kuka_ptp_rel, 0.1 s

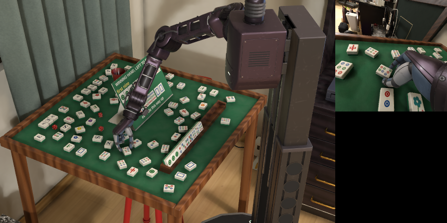R joints 59 36 -123 64 45 12 68, 479 -146 21, -15 40 -91, 94 35 0, 18, tips 13 17 105, 13 59 105, 6 36 62, -8 34 55, -18 33 50. Torso joints 773. Base. Camera 476 1558 1367, -8 -82 -57, -100 10 0

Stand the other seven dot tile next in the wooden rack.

PTP_REL {A1 0.04, A2 -0.20, A3 -0.21, A4 -0.32, A5 0.01, A6 0.19, A7 0.20}
GRIP(11.4)
